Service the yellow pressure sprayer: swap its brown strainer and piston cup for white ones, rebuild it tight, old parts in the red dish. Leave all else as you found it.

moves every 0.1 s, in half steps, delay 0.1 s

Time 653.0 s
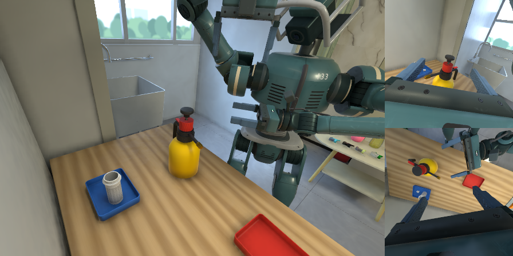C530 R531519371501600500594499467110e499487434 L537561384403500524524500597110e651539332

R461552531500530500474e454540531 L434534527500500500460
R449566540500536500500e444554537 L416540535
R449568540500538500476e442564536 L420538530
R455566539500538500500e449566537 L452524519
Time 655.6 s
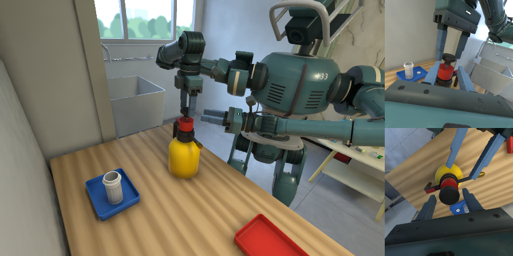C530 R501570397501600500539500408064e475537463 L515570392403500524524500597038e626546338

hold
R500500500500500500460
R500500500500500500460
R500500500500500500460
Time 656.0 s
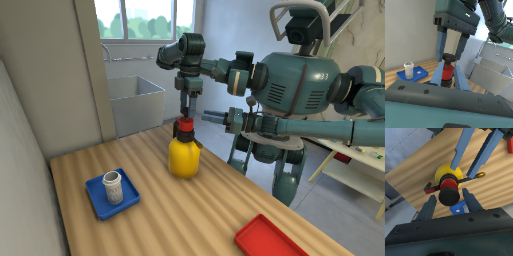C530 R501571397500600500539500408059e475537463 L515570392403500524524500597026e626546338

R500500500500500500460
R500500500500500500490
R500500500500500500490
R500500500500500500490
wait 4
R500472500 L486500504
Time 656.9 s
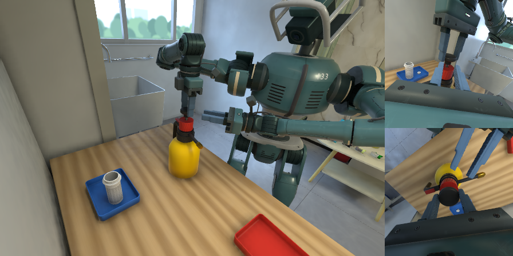C530 R501571397500600500539500408046e475537463 L515570392403500524524500597026e626546338

R500446500 L468500507
R500458500 L435500516
R500484500 L411500523
L420500523
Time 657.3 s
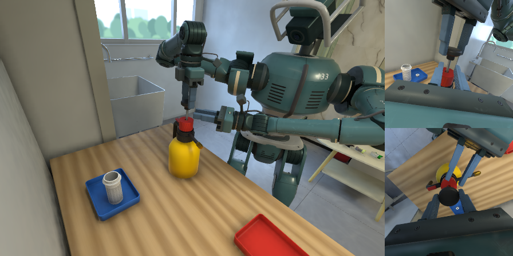C530 R501563397500600500539500408046e475534462 L505570394403500524524500597026e621547341

L445500515
L474500506
hold
hold
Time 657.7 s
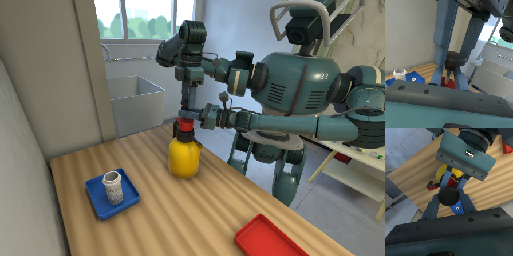C530 R501563397500600500539500408046e475534462 L495570397403500524524500597026e611550348

L500500500500500500474
hold
hold
hold
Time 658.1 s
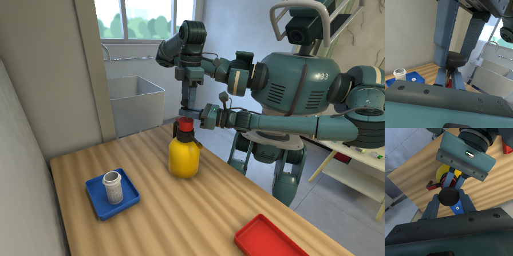C530 R501563397500600500539500408046e475534462 L495570397403500524524500597009e611550348

hold
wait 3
R500486500
R500472500
R501464498
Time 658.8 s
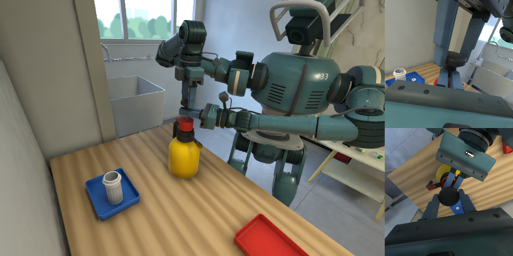C530 R501562397500600500539500408046e475534462 L495569397403500524524500597007e611550348

R501458498
R500454500 L500506500
R500462500e505472496
R500476500e504480498
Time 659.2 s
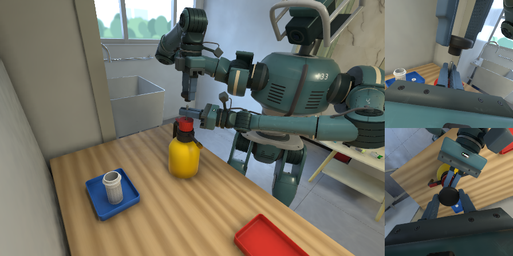C530 R501554397500600500539500408046e475530460 L495570397403500524524500597007e611550348

hold
hold
hold
hold
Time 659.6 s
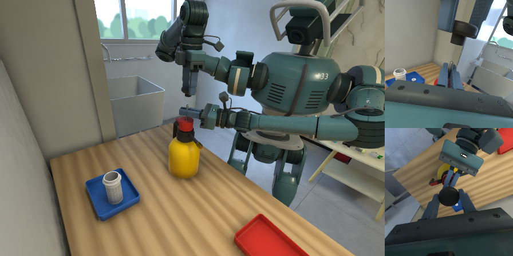C530 R501551397500600500539500408046e476528460 L495570397403500524524500597007e611550348

hold
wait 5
R503524463500516500500 L500516500
R504550424500530500500 L500530500500500500519e498522503
R505562404500536500500 L501524498
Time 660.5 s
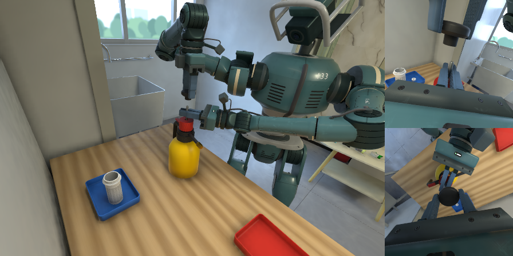C530 R502555392501600500532500405046e476527458 L495572397403500524524500597008e611551348

R505560404497536501500
R505560406497536501500e511462428 L499500502
R505560406498536499500
R505560406498538499500
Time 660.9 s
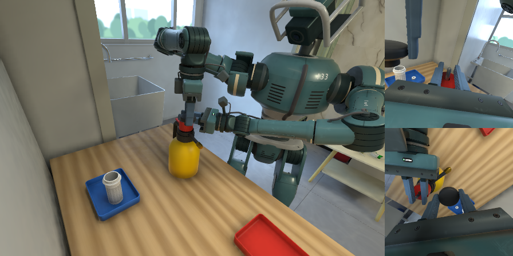C530 R502568371500600501506501400046e477519443 L495574397403500524524500597026e611553348

R505562406497538501500 L508500498500500500525
R505560406499536502500 L544500488
R506560405500536500500 L582502478500500500540
R507560403498536499500e535508407 L602502471500500500538
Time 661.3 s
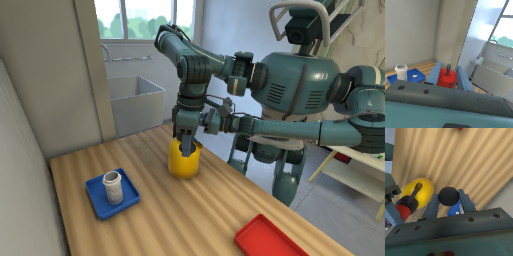C530 R503580352500600501478501402046e481516425 L501574396403500524524500597041e613552346

R506562405497536501500e538516409 L605502473500500500540
R505564411497538501500e541524413 L604508476500500500540
R506570413497538501500 L596520477500500500540
R505580422498538499500 L566552482500500500535
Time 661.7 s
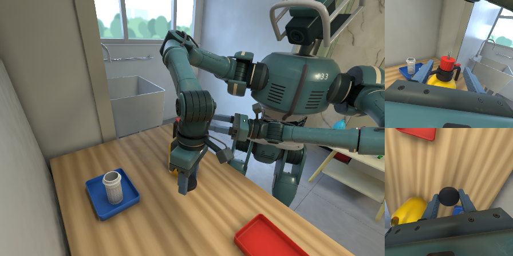C530 R504594332500600501453501412046e489520405 L523576390403500524524500597077e631550336

R505588436500536500500 L530584492500500500529e536576502
R503598455497536501500e525570452 L503604499e511592518
R502606473497536501500e516574468 L495600501e503586523
R500610488498538499500 L496564502e500552516
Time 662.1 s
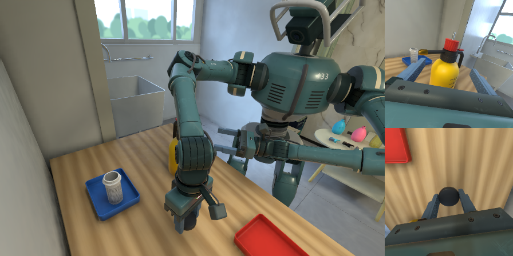C530 R505613320500600500431500428046e497532391 L529593389403500524524500597110e640564336

R502604497500534500500 L499522502e500518507
R502570501500522500500 Le499502502
R500532500
R498514499
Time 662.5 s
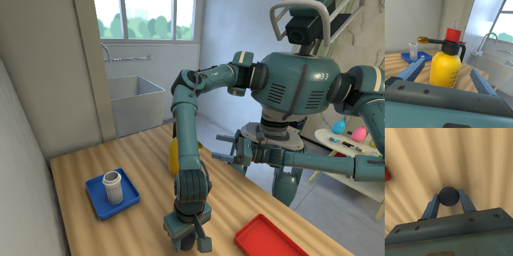C530 R505631319500600500418500443046e500544387 L529599389403500524524500597110e641571338

R500512500
R502510501
hold
hold
hold
